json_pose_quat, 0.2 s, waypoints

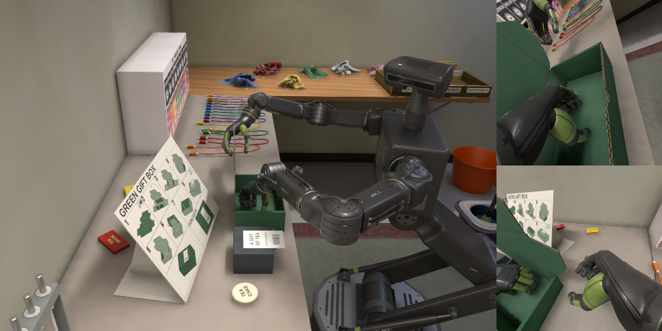R 597 -32 126, -29 63 -72, 93 36 -5, 40, tips 15 19 124, 21 74 125, 4 74 125, -12 75 122, -28 77 109. L 481 163 18, 1 0 -100, -65 76 0, 49, tips 14 -17 125, 21 -82 126, 4 -80 126, -13 -79 122, -28 -82 109. Base. Camera 294 1264 804, 17 -86 -49, -98 -21 2
{"right": {"position": [0.597, -0.032, 0.126], "rotation": [0.322, -0.531, -0.760, -0.191], "gripper": 0.040, "thumb": [0.015, 0.019, 0.124], "index": [0.021, 0.074, 0.125], "middle": [0.004, 0.074, 0.125], "ring": [-0.012, 0.075, 0.122], "little": [-0.028, 0.077, 0.109]}, "left": {"position": [0.481, 0.163, 0.018], "rotation": [0.004, -0.348, 0.937, 0.000], "gripper": 0.049, "thumb": [0.014, -0.017, 0.125], "index": [0.021, -0.082, 0.126], "middle": [0.004, -0.080, 0.126], "ring": [-0.013, -0.079, 0.122], "little": [-0.028, -0.082, 0.109]}, "base": [0.000, 0.000, 0.000]}

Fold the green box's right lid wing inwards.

{"right": {"position": [0.594, -0.001, 0.124], "rotation": [0.331, -0.548, -0.743, -0.196]}, "left": {"position": [0.479, 0.166, 0.005], "rotation": [0.001, -0.348, 0.937, 0.002], "gripper": 0.061, "thumb": [0.015, -0.006, 0.125], "index": [0.021, -0.083, 0.126], "middle": [0.004, -0.081, 0.126], "ring": [-0.013, -0.080, 0.122], "little": [-0.028, -0.081, 0.109]}}
